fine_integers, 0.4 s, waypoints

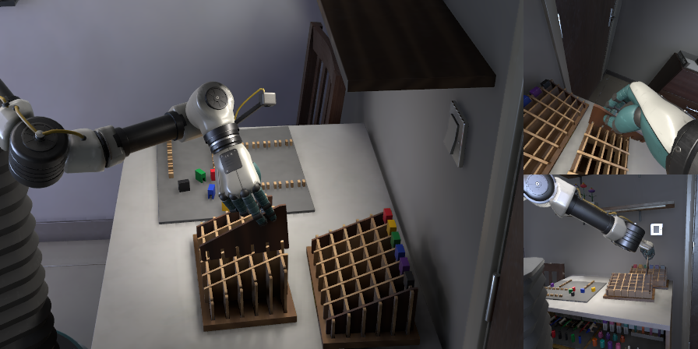R 357 -707 231, 31 -25 -92, -55 -84 5, 0, tips 15 39 124, 24 53 126, 6 54 126, -10 42 56, -22 42 51. Base. Camera -384 -1661 1067, 52 67 -53, 79 -61 -1
35725,-70702,23121,28133,-8209,5556,0,1480,3890,12400,2417,5331,12565,596,5398,12552,-1000,4220,5622,-2192,4173,5118,0,0,0

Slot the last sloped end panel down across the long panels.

35729,-70674,23156,28128,-8209,5554,0,1685,5456,11793,2179,4451,12225,570,4527,12122,-1011,4239,5609,-2156,4174,5105,-490,-1745,-32
